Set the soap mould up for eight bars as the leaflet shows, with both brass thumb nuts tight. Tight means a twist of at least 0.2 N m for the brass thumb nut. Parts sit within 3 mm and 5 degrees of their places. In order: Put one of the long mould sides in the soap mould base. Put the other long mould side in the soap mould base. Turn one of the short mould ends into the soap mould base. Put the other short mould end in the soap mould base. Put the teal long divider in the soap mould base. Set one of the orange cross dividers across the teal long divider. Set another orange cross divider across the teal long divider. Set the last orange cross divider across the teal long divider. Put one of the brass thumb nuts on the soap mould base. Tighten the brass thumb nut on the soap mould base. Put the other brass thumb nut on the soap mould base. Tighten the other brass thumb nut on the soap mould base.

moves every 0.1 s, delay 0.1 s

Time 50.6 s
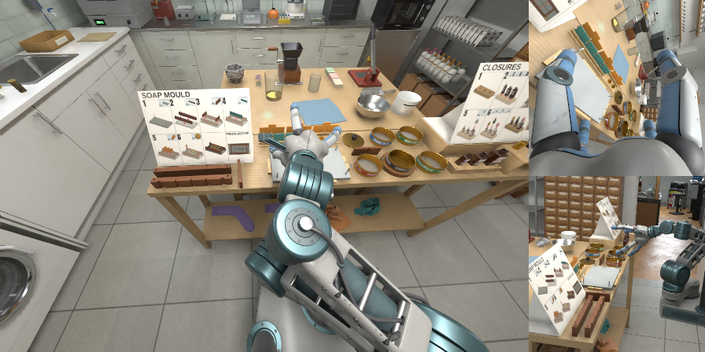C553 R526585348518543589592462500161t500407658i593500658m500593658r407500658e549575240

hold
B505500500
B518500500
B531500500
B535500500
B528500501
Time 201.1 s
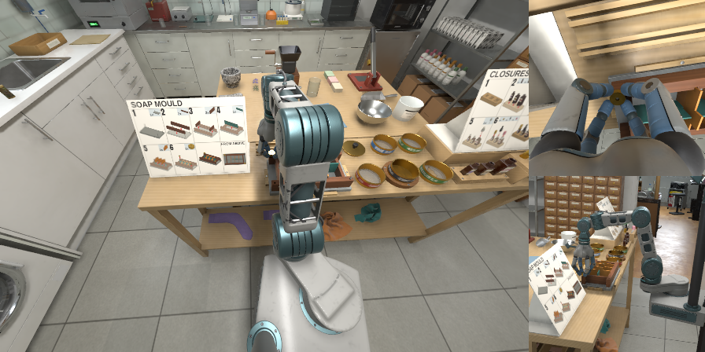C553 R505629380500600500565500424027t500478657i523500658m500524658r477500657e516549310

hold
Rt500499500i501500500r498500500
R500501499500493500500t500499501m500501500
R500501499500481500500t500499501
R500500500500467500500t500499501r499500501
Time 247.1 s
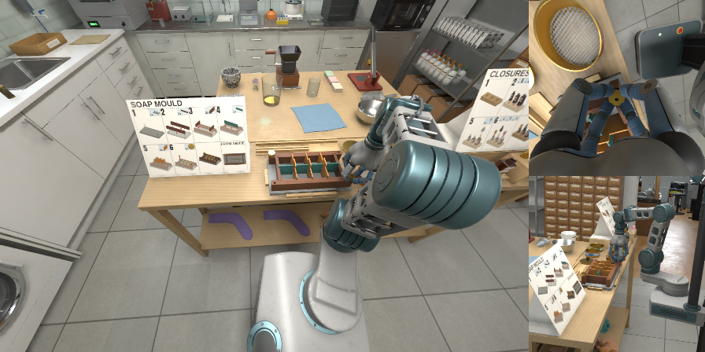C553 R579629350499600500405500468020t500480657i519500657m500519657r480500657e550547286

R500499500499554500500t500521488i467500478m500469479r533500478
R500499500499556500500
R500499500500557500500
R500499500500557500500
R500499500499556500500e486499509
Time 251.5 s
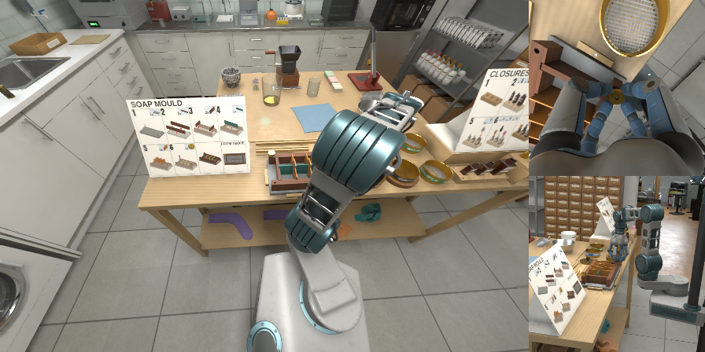C553 R579629350500600500484500401030t500476657i524500657m500524657r475500657e532546298

R500500500500498500500t500499501
R500500500500487500500i501500500
R500500500500472500500t500499501m500501500r499500500
R500500500500458500500
R500500500500449500500
R500500500500445500500
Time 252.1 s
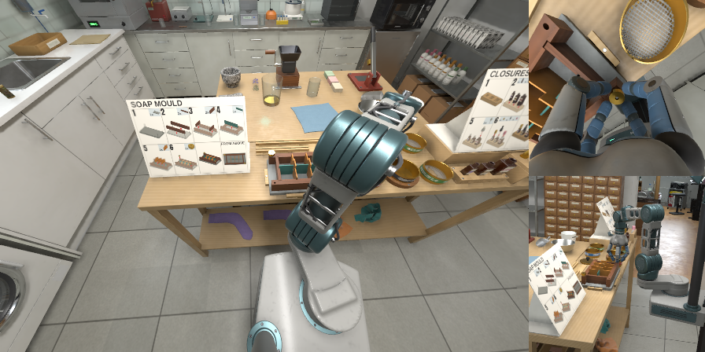C553 R579629350500600500530500405032t500474658i526500657m500526657r474500657e533546298

R500500500500444500500
R500500499500444500500
R500500499500444500500
R500500500500443500500e502499499
R500500500500443500500
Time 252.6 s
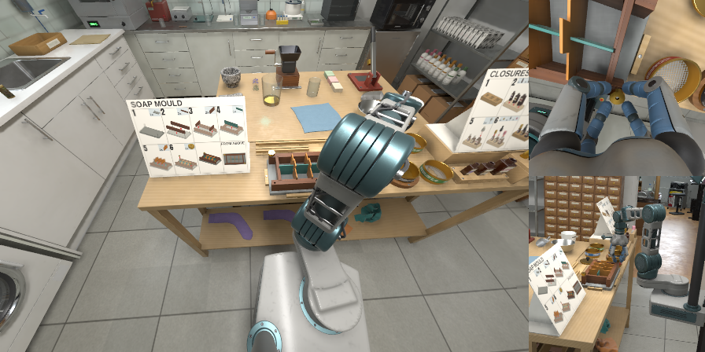C553 R579629350500600500597500477033t500474658i526500657m500526657r474500657e534546296

R500500500500444500500
R501500500500444500500
R501500500500444501500
R500500500500444501500
R500500500500444500500
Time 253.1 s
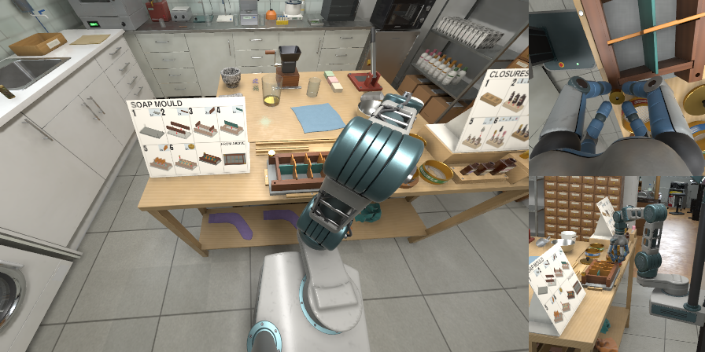C553 R579629350500600500569500572033t500474658i526500657m500526657r474500657e537546294

R500500500500443500500
R500500500500444500500
R501499500500444500500
R500499500500444500500
R500500500500444500500e507501495
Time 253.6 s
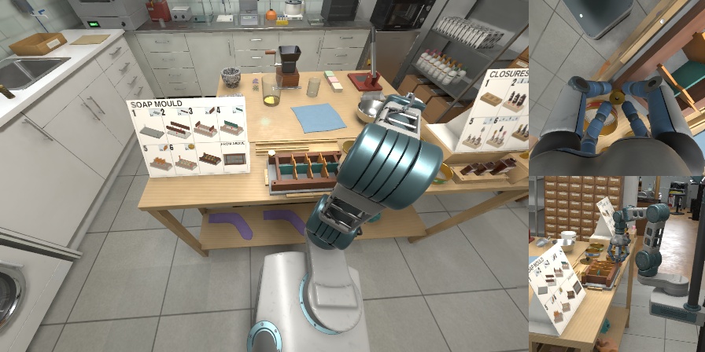C553 R579629350500600500473500596033t500474658i526500657m500526657r474500657e541547291

R500500500500444500500
R500500500500444500500
R500500500500444500500
R500500500500444500500
R500500500500443500500
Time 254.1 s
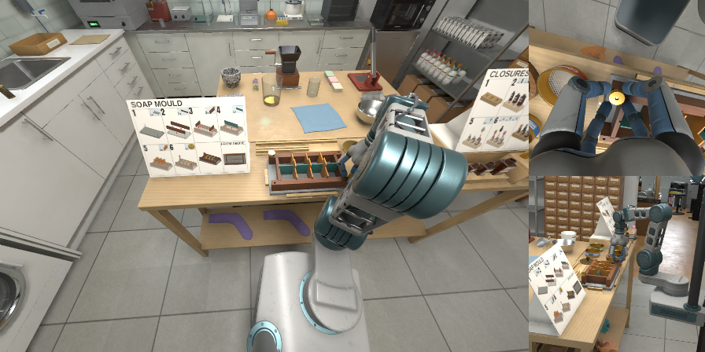C553 R579629350500600500403500526033t500474658i526500657m500526657r474500657e547547288

R500500499501445500500
R500500500501453500500e508501495
R500500500500464500500
R500500500500479500500
hold
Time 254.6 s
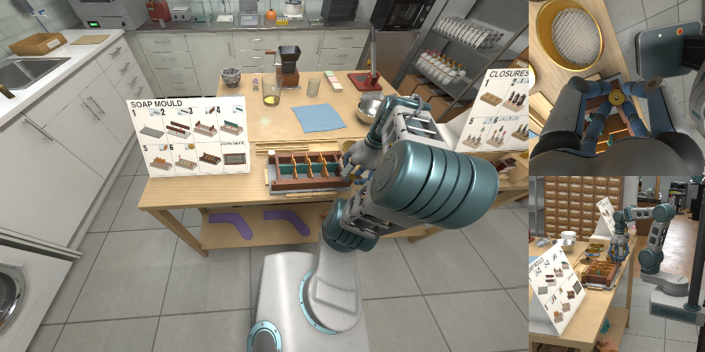C553 R579629350500600500416500446033t500474658i526500657m500526657r474500657e552547285

hold
hold
hold
hold
R499501500
hold
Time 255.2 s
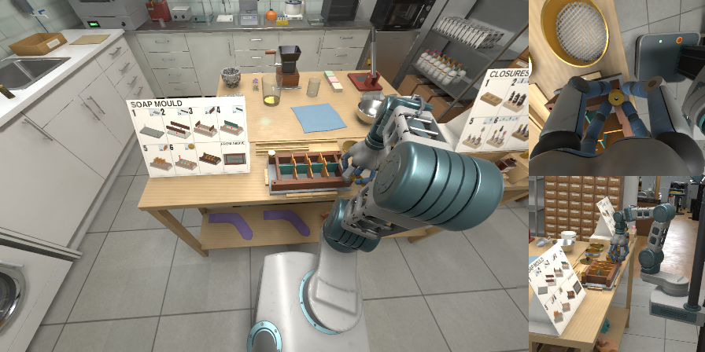C553 R579629350500600500417500444033t500474658i526500657m500526657r474500657e552547285

R500501500
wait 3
Rt500505500i495500500m500496500r505500500
hold
Rt500505500
Rt500501500i495500500m500496500r505500500
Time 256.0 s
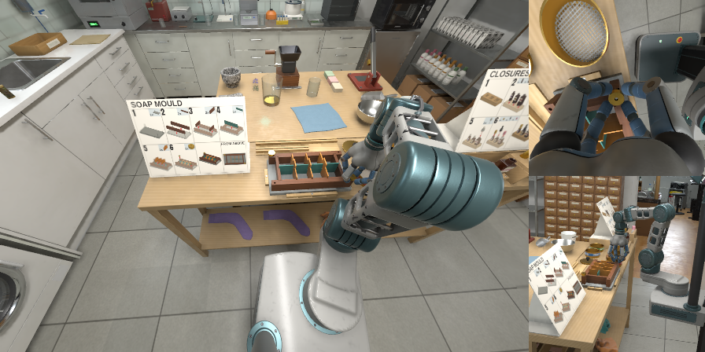C553 R579629350500600500417500444026t500478658i522500657m500523657r477500658e552547285

Ri499500500m500496501r500500499
Rm500498501
Rt500510496i487500494m500489495r513500494
Rt500518491i476500487m500478487r526500487
Rt500518491i476500486m500477486r526500487
hold
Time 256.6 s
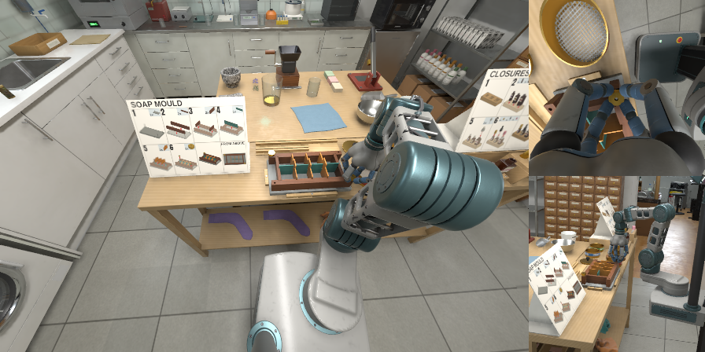C553 R579629350500600500417500444021t500480657i519500657m500520657r480500657e552547285

R500500500500507500500r523500487
R500500500500520500500
R500499500500535500500t500516492
R500499500500547500500t500517491i476500486m500477486r525500486
R500499500499553500500t500519490i473500484m500474484r528500484
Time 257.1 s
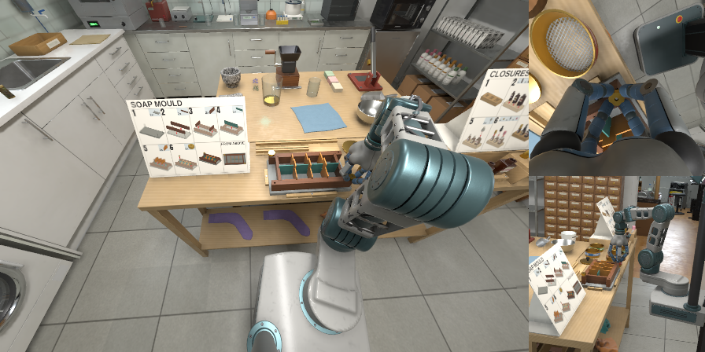C553 R579629350500600501401500487021t500480657i519500657m500520657r480500657e549547286

R500499500499555500500t500521488i470500481m500471481r531500481
R500499500500556500500t500522488i469500480m500469480r532500480
R500499500500556500500
R500499500500555500500
R500499500500555500500
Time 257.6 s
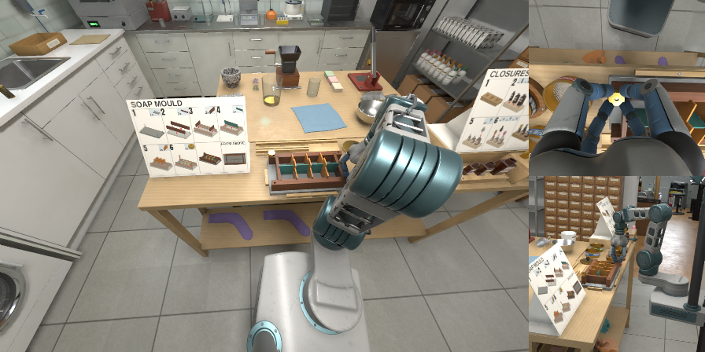C553 R579629350500600500437500577020t500481657i519500657m500519657r480500657e543547290

R500499500500556500500e488499509
R500499500500556500500
R500499500500555500500
R501499499500555500500
R500499499500556500500
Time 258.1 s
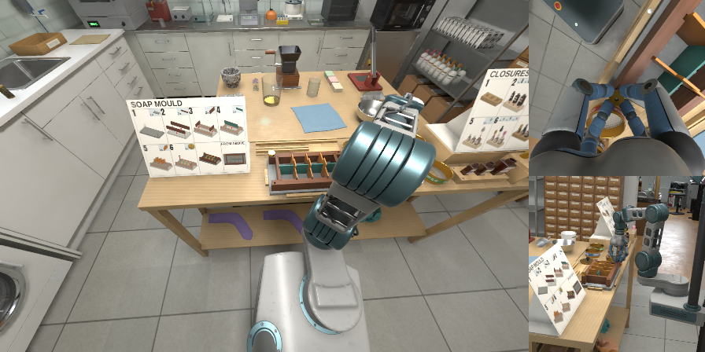C553 R579629350500600500533500594020t500481657i519500657m500519657r480500657e537546293

R500499499500556500500
R500499499500555501500
R500499499500555501500
R500499499500556500500t500521488m500469478
R500499499500556500500
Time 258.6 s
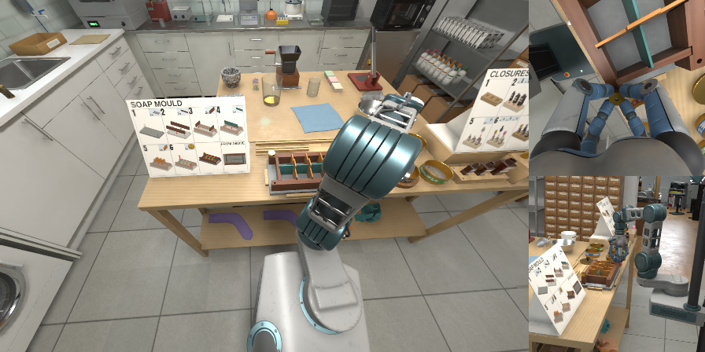C553 R579629350500600500598500521020t500480657i519500657m500519657r480500657e535546296

R500499499500556500500
R500499499500555500500
R500499499500555500500
R500499499500556500500
R499499499500556500500
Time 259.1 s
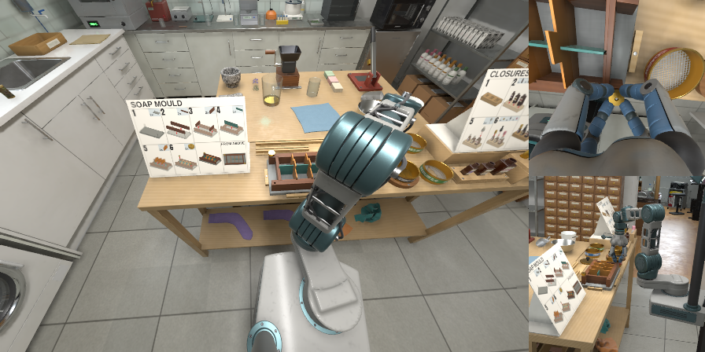C553 R579629350500600500569500428020t500480657i519500657m500519656r480500657e533546298

R499499499500556500500t500519490i472499482m500472483r528499483
R500499499500552500500t500520489i470499480m500471481r529499482
R500499500500543500500t500521489i468499479m500470480r531499481
R500499500500529500500r531499481
R500499500500515500500i468499479r531499480
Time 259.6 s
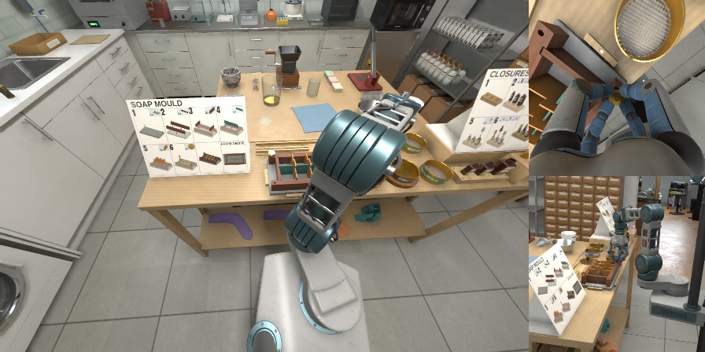C553 R579629350500600500496500400020t500481657i519500657m500519656r480500657e532546299

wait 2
Rt500516492i475499486m500476486r524499487
Rt500506498i491500496m500491496r509500496
Rt500499500i501500500m500501500r499500500
Rt500497500i503500500m500503500r497500500
Rt500495500i505500500m500505500r495500500
